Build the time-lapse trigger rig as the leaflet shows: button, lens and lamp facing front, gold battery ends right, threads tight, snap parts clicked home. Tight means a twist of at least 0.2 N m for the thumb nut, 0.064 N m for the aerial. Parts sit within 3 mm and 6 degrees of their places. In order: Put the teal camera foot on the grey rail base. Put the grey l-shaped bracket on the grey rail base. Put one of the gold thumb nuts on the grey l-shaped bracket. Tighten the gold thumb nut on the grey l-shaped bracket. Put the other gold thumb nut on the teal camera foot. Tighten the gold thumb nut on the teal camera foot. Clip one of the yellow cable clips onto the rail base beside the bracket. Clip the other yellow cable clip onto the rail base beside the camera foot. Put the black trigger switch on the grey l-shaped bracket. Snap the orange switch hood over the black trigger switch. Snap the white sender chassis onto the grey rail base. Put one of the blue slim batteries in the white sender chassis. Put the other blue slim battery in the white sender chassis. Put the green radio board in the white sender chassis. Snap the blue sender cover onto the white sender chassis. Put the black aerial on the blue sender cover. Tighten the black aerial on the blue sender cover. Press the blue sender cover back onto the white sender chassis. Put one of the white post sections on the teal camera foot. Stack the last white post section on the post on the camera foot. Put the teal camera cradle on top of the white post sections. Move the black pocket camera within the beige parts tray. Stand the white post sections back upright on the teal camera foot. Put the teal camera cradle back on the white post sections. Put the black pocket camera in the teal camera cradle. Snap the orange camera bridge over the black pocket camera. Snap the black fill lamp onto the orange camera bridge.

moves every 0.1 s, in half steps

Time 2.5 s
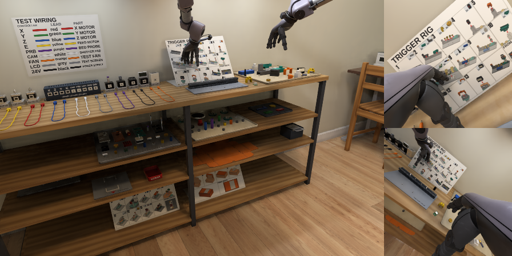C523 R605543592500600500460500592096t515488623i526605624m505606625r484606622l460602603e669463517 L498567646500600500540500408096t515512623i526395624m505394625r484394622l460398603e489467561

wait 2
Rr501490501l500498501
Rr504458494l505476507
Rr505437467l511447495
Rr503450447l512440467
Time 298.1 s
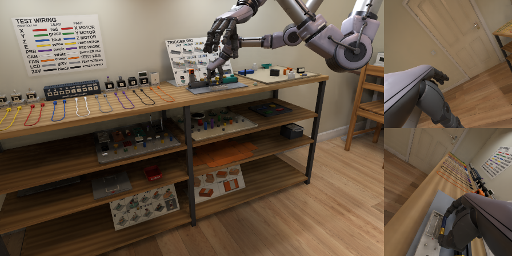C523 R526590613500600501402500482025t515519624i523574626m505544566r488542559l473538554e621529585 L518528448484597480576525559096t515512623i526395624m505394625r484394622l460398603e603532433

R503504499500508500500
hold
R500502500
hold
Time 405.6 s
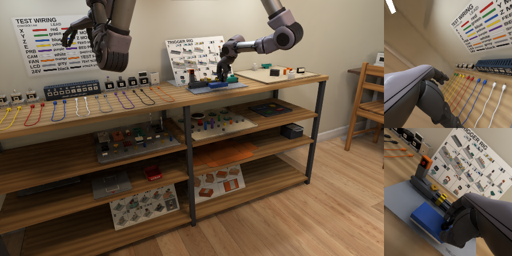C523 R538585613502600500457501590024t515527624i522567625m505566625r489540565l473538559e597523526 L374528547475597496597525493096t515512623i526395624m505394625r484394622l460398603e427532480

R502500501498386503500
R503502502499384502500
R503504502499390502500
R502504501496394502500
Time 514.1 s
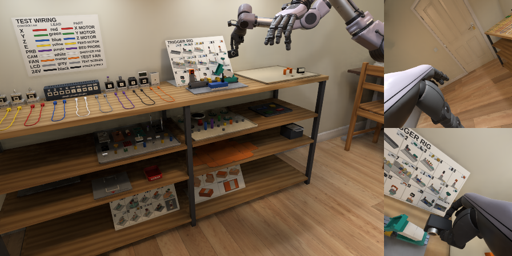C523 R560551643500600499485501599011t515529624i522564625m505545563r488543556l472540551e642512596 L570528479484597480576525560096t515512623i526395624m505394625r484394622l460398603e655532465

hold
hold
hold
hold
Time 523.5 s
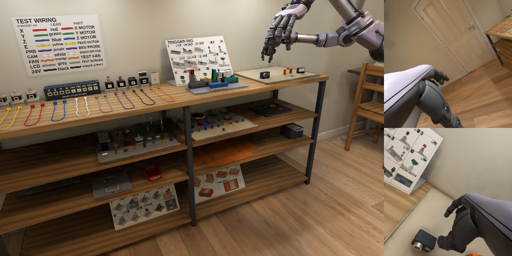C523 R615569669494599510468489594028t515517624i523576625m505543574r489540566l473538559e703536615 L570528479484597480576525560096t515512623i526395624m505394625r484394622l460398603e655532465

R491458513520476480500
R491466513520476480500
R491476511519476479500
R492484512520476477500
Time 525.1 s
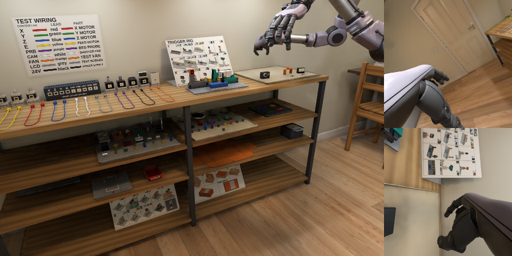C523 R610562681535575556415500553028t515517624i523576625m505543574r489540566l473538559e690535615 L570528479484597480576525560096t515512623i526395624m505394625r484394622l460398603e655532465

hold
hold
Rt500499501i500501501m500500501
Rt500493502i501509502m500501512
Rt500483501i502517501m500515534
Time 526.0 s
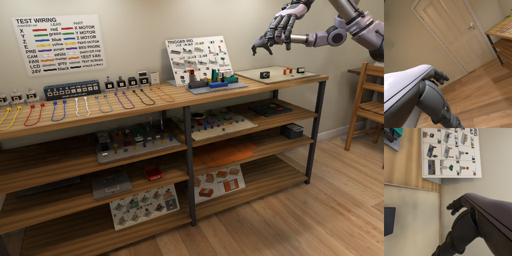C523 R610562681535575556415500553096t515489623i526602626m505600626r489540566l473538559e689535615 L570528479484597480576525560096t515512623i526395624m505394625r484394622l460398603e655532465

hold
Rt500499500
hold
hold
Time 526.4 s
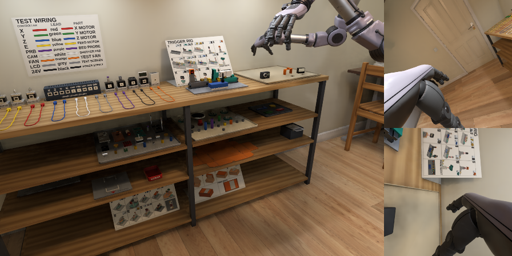C523 R610562681535575556415500553096t515488623i525601626m505606626r489540566l473538559e689535615 L570528479484597480576525560096t515512623i526395624m505394625r484394622l460398603e655532465

hold
B502502498
B506507495
B510513492
B514519489
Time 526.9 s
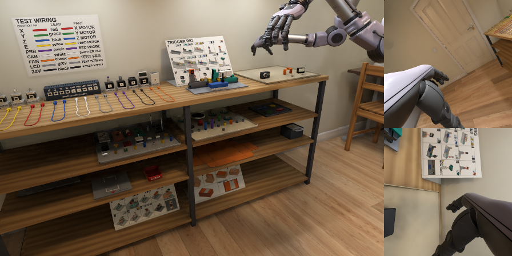C523 R610561680535575556416500554096t515488623i525601626m505606626r489540566l473538559e688535613 L568528479484597480576525560096t515512623i526395624m505394625r484394622l460398603e652532463

B517524486
B521529483
B524533480
B528537477
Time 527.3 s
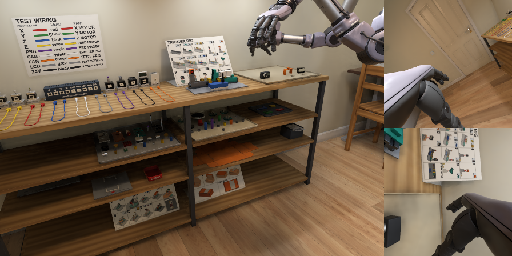C523 R606562675538575554419500558096t515488623i525601626m505606626r489540566l473538559e681535604 L554528475483597481579525556096t515512623i526395624m505394625r484394622l460398603e637532456

B531541475
R499500502 B534545473
B536549471
B538551469
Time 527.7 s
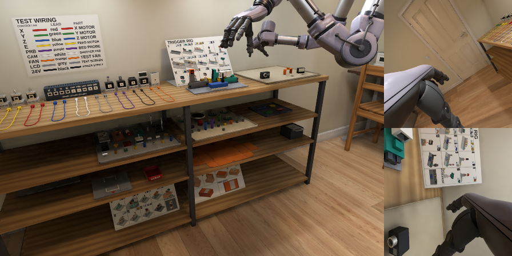C523 R599562666542575551424499564096t515488623i525601626m505606626r489540566l473538559e668535590 L531528472481597482583525549096t515512623i526395624m505394625r484394622l460398603e613532446

B541553467
B543556465
B544558465
B544558465
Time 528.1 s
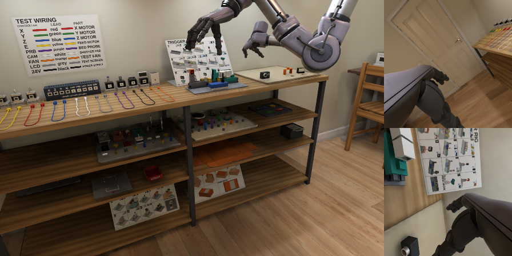C523 R590562657547575546430499572096t515488623i525601626m505606626r489540566l473538559e651535574 L503528470480597484588525541096t515512623i526395624m505394625r484394622l460398603e582532437

B546559464
B546559463
B545558464
B545559464
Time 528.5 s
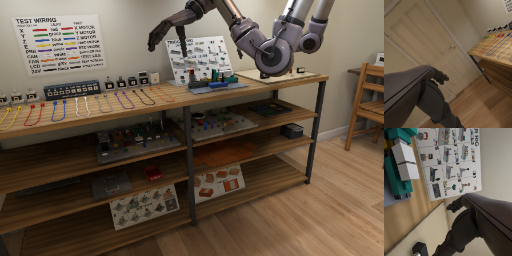C523 R580562648552575541439500579096t515488623i525601626m505606626r489540566l473538559e631535559 L472528472478597487592525531096t515512623i526395624m505394625r484394622l460398603e547532430

B544558465
B543557465
B541554467
B538551469
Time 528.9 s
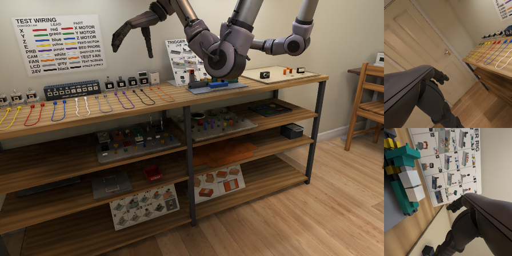C523 R568562641556575535447499585096t515488623i525601626m505606626r489540566l473538559e610535547 L443528476477597489594525521096t515512623i526395624m505394625r484394622l460398603e514532427

B537549470
B535547472
B532542475
B529538476
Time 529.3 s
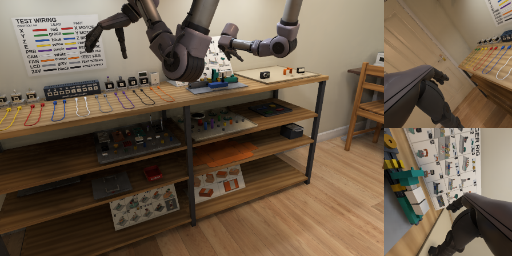C523 R559562636558575531453499588096t515488623i525601626m505606626r489540566l473538559e593535538 L423528481476597491596525514096t515512623i526395624m505394625r484394622l460398603e487532427

B526534479
B522530482
B518525485
B515520487
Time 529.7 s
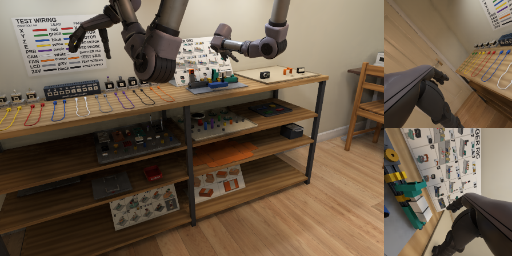C523 R552562632560575527459500591096t515488623i525601626m505606626r489540566l473538559e581535534 L405528487476597492596525508096t515512623i526395624m505394625r484394622l460398603e468532428

B511515491
B507510494
hold
hold
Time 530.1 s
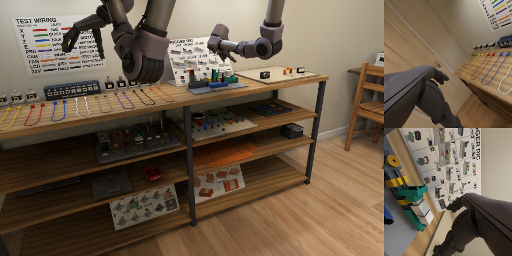C523 R549562631561575526461500592096t515488623i525601626m505606626r489540566l473538559e576535532 L400528489475597493597525506096t515512623i526395624m505394625r484394622l460398603e462532429

hold
hold
hold
hold
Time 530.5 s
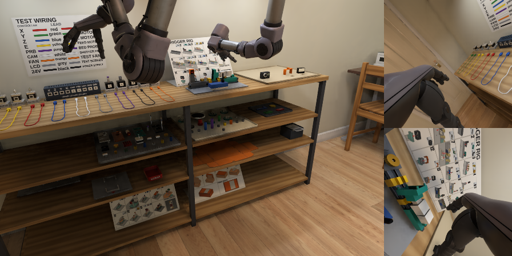C523 R550562632561575526461500592096t515488623i525601626m505606626r489540566l473538559e576535532 L401528489475597493597525506096t515512623i526395624m505394625r484394622l460398603e462532429

R496514509t500501501i500502500m500499500
R491530521t500504502i500499500m500496500
R488538526t500507502i499495500m500492500
R489540524t500510501i499491500m500490500
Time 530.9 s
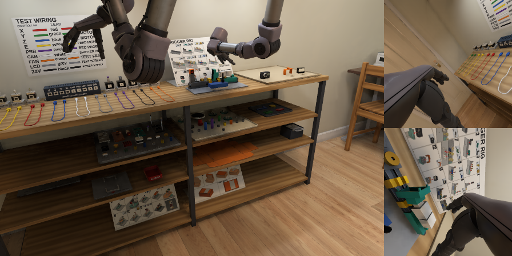C523 R548567635561575526461500592094t515491624i525599626m505602625r489540566l473538559e574534534 L401528489475597493597525506096t515512623i526395624m505394625r484394622l460398603e462532429

R494546517t500511500i499490499m500489500
R495548511t500510500i499490500m500489500
R498546503t500509500i499491500m500489500
R500540500t500509500i499490500m500489500
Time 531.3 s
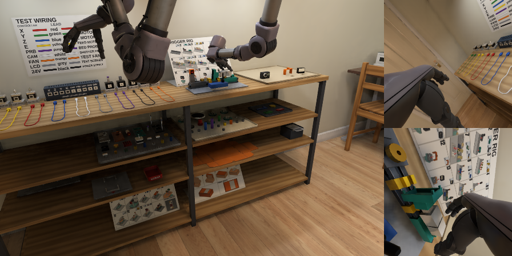C523 R547576638561575526461500592067t515505625i524586626m505588625r489540566l473538559e571533536 L401528489475597493597525506096t515512623i526395624m505394625r484394622l460398603e462532429

R500532500t500510500i499491500m500489500
R500524500t500509500i500496500m500495500
Rt500502500i500498500m500497500
R500504500t500502500i500499500
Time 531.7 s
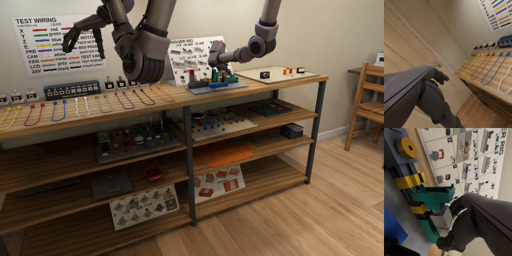C523 R547582638561575526461500592049t515515625i523578626m505579626r489540566l473538559e570533536 L401528489475597493597525506096t515512623i526395624m505394625r484394622l460398603e462532429

Ri500497499m500498499
R500500500500498500500t500508499i500495499m500495499r500500498l500500499
Rt500500499i500499500m500499500r500500501l500500501
Rt500500499i500502501r500500501
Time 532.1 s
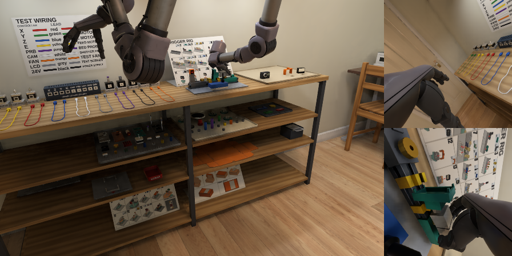C523 R547582638561575526460500592041t515519624i523575625m505575625r489540565l473538559e571533536 L401528489475597493597525506096t515512623i526395624m505394625r484394622l460398603e462532429

Rt500501500i500500501m500499500l500500501
Rt500506500i500495500m500495500
Rt500509500i499491499m500491500
Rt500510500i499490499m500490500
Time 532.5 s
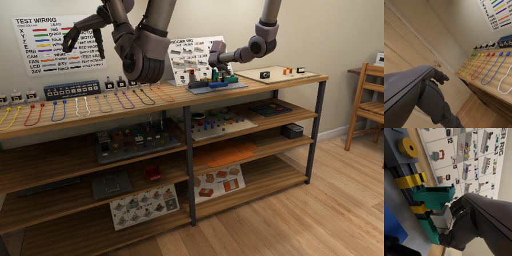C523 R547582638561575526460500592031t515524624i522569625m505569625r489540566l473538560e571533536 L401528489475597493597525506096t515512623i526395624m505394625r484394622l460398603e462532429

Rt500510500i499490500m500490500
Rt500499500i500499500m500499500
Rt501509498i500497499m500496498r500500499l500500498
Rt502522493i499492497m500491495r500500497
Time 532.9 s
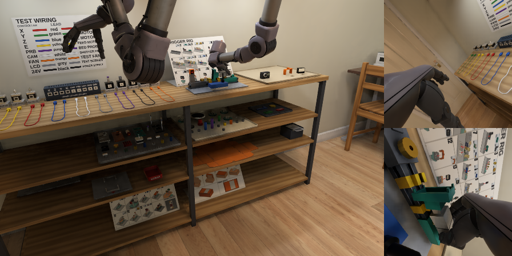C523 R547582638561575526460500592026t515525624i522567625m505566625r489540566l473538559e571533536 L401528489475597493597525506096t515512623i526395624m505394625r484394622l460398603e462532429

Rt503531489i499487496m500486494l500500497
Rt503529489r500500497
Rt503529489i499485495m500484494r500500497l500500498
Rr500500497l500500498
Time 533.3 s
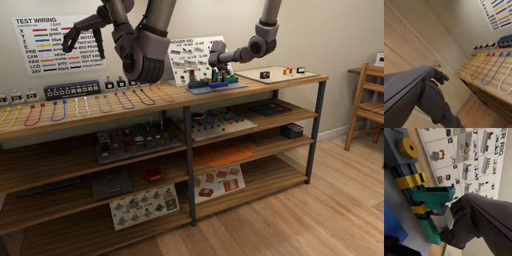C523 R547582638561575526460500592024t515527624i522566625m505566625r489540561l473538556e571533536 L401528489475597493597525506096t515512623i526395624m505394625r484394622l460398603e462532429

Rr500500497l500500498
hold
Rr500501497l500501498
R502498501
R503498502501500498500
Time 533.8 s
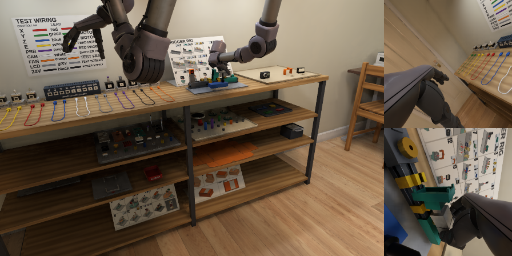C523 R547582638561575527460500592024t515527624i522566625m505566625r488541557l473539553e571533536 L401528489475597493597525506096t515512623i526395624m505394625r484394622l460398603e462532429

R503498502502500497500r500501499l500501498
R503498502502500497500
R505496503
R508496503r500501499l500501499
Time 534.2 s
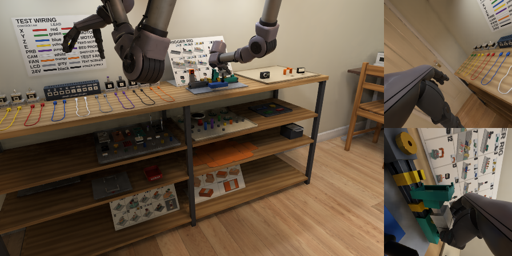C523 R548581638562574527460499592024t515527624i522566625m505566625r488542557l472539552e571533536 L401528489475597493597525506096t515512623i526395624m505394625r484394622l460398603e462532429

R506494502498500503500
R504492500497500508500
R503490502496500509500
R504490500496500509500
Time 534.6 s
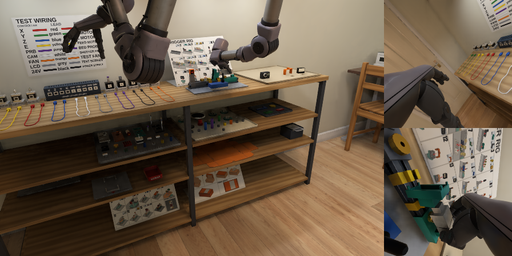C523 R549580639558577526460499592024t515527624i522566625m505566625r488543556l472540551e573533536 L401528489475597493597525506096t515512623i526395624m505394625r484394622l460398603e462532429

R503492502496500509500
R502492501496500509500
R502494501
hold
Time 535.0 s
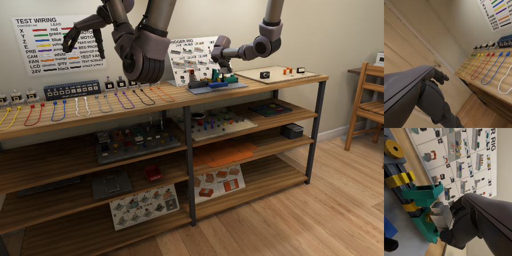C523 R550578639554581524460499592024t515527624i522566625m505566625r488543556l472540551e576533537 L401528489475597493597525506096t515512623i526395624m505394625r484394622l460398603e462532429

hold
hold
R502498501504504505500
R503496499511508509500
R504494500515512514500
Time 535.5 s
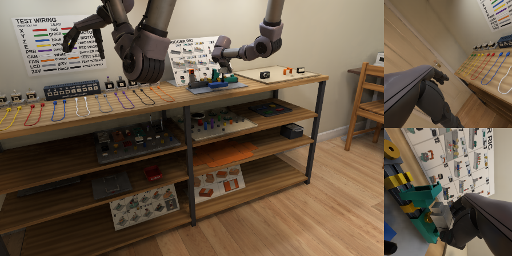C523 R550578639552582526463494593024t515527624i522566625m505566625r488543556l472540551e577533536 L401528489475597493597525506096t515512623i526395624m505394625r484394622l460398603e462532429

R506492502519516519500
R508490503522518521500
R509492501520518520500
R507492500519520522500
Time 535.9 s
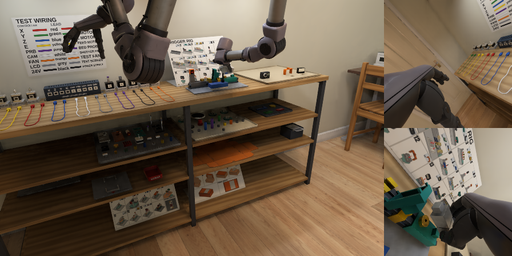C523 R551576639543584531477477594024t515527624i522566625m505566625r488543556l472540551e580534533 L401528489475597493597525506096t515512623i526395624m505394625r484394622l460398603e462532429

R507490500521520523500
R509492501520520525500
R509494501518518524500
R506494502518518524500
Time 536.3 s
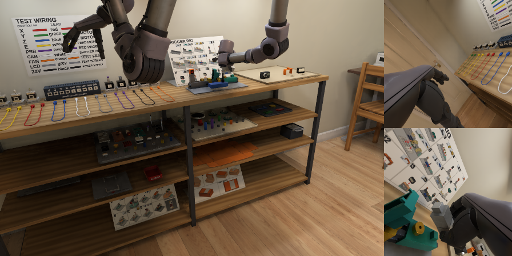C523 R552575640533586538496461592024t515527624i522566625m505566625r488543556l472540551e583535532 L401528489475597493597525506096t515512623i526395624m505394625r484394622l460398603e462532429

R507496500517520525500
R507500500517520525500
R506500502517520525500
R504500500514520526500
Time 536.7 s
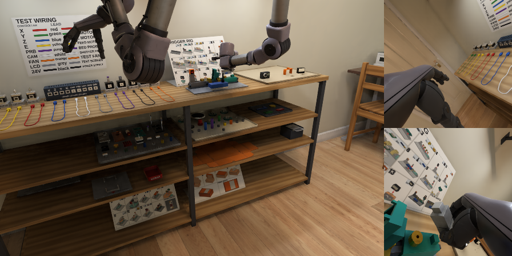C523 R553574640523586545517451585024t515527624i522566625m505566625r488543556l472540551e584535531 L401528489475597493597525506096t515512623i526395624m505394625r484394622l460398603e462532429

R506500499513520528500
R507502500513520528500
R507502500514518526500
R504500500513518528500
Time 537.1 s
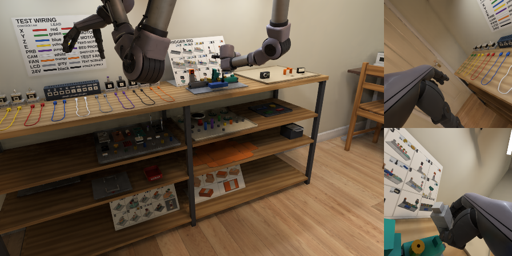C523 R554574640513585551539448576024t515527624i522566625m505566625r488543556l472540551e584535530 L401528489475597493597525506096t515512623i526395624m505394625r484394622l460398603e462532429

R504500500510520528500
R506500502510520528500
R506502502510518528500
R507502500510518528500
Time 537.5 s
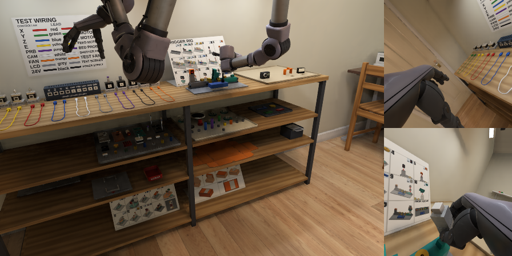C523 R555575641502582557560453565024t515527624i522566625m505566625r488543556l472540551e584535530 L401528489475597493597525506096t515512623i526395624m505394625r484394622l460398603e462532429

R506502499509518530500
R504502500507518530500
R504502500507518530500
R504504500508518529500
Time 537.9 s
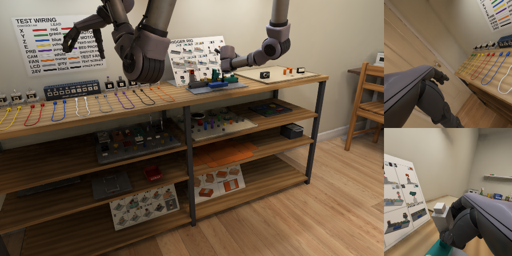C523 R556575641492578562577465553024t515527624i522566625m505566625r488543556l472540551e584535530 L401528489475597493597525506096t515512623i526395624m505394625r484394622l460398603e462532429

R504508498507516530500
R501510498505516532500
R503508499504516531500
R503510499505514529500
